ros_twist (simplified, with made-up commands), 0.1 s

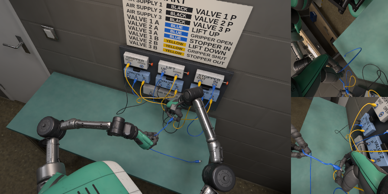R 571 -106 226, -27 -19 -94, 45 84 -30, 1, tips 17 35 106, 19 57 107, 6 45 63, -10 43 56, -22 41 51. L 458 -46 231, 78 -42 -46, 62 58 53, 0, tips 14 -43 125, 24 -48 125, 6 -48 125, -10 -43 56, -22 -41 51. Base. Camera 47 -154 1104, 56 21 -80, 34 -94 -1

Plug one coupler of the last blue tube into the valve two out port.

right_twist: {linear: {x: 0.000, y: 0.000, z: 0.000}, angular: {x: 0.00, y: 0.00, z: 0.00}}
right_gripper: {position: 0.000}
right_thumb: {thumb_x: 0.000, thumb_y: 0.000, thumb_z: 0.000}
right_index: {index_x: 0.000, index_y: 0.000, index_z: 0.000}
right_middle: {middle_x: 0.000, middle_y: 0.000, middle_z: 0.000}
right_ring: {ring_x: 0.000, ring_y: 0.000, ring_z: 0.000}
right_little: {little_x: 0.000, little_y: 0.000, little_z: 0.000}
left_twist: {linear: {x: -0.001, y: 0.002, z: -0.003}, angular: {x: 0.02, y: 0.04, z: 0.00}}
left_gripper: {position: 0.000}
left_thumb: {thumb_x: 0.000, thumb_y: 0.000, thumb_z: 0.000}
left_index: {index_x: 0.000, index_y: 0.000, index_z: 0.000}
left_middle: {middle_x: 0.000, middle_y: 0.000, middle_z: 0.000}
left_ring: {ring_x: 0.000, ring_y: 0.000, ring_z: 0.000}
left_little: {little_x: 0.000, little_y: 0.000, little_z: 0.000}
cmd_vel: {linear: {x: 0.000, y: 0.000}, angular: {z: 0.00}}
